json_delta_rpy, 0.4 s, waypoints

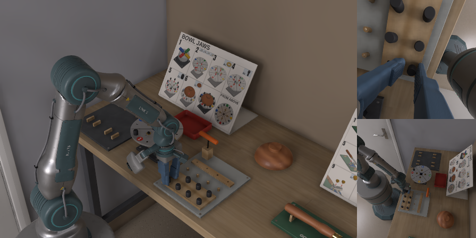R 277 -310 24, 1 -1 -100, -74 67 -1, 25. Base. Camera -977 -443 1202, 81 6 -59, 6 -100 -1

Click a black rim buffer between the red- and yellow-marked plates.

{"arm": {"position": {"x": 0.1, "y": 0.5, "z": -0.1}, "rotation": {"roll": 0.1, "pitch": 0.1, "yaw": 0.0}, "grip": 0.00}, "base": {"forward": 0.2, "left": 0.0, "turn_left": 0.0}}
